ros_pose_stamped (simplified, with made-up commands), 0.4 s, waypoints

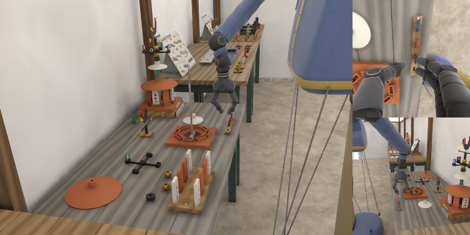R 429 -486 106, -5 0 -100, -99 9 5, 22, tips 0 -23 176, 15 21 178, -15 21 178. Base. Camera 327 1248 784, 19 -91 -38, -98 -18 -6
pose: {position: {x: 0.4290, y: -0.4860, z: 0.1062}, orientation: {x: 0.673, y: -0.739, z: -0.019, w: 0.017}}
gripper: {position: 0.0216}
thumb: {thumb_x: 0.0000, thumb_y: -0.0229, thumb_z: 0.1761}
index: {index_x: 0.0152, index_y: 0.0212, index_z: 0.1780}
middle: {middle_x: -0.0152, middle_y: 0.0213, middle_z: 0.1780}
base: {forward: 0.0000, left: 0.0000, turn_left: 0.000}

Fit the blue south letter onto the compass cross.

pose: {position: {x: 0.4019, y: -0.5768, z: 0.0876}, orientation: {x: 0.666, y: -0.746, z: -0.014, w: 0.020}}
gripper: {position: 0.0218}
thumb: {thumb_x: 0.0000, thumb_y: -0.0230, thumb_z: 0.1761}
index: {index_x: 0.0152, index_y: 0.0207, index_z: 0.1780}
middle: {middle_x: -0.0152, middle_y: 0.0214, middle_z: 0.1780}
base: {forward: -0.0002, left: 0.0004, turn_left: 0.000}
